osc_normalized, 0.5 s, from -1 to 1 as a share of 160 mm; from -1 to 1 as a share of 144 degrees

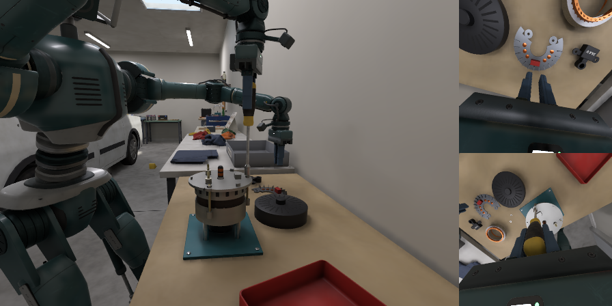R 502 32 339, -1 1 -100, -1 -100 -1, 29. L 573 336 132, 0 0 -100, -46 89 0, 15. Base. Camera 588 -521 327, -23 95 -19, 97 24 0

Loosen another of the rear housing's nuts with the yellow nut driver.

[0.001, -0.002, -0.047, 0.000, 0.002, -0.178, 1.00, 0.000, 0.000, 0.000, 0.000, 0.000, 0.000, 0.72, 0.000, 0.000, 0.000]
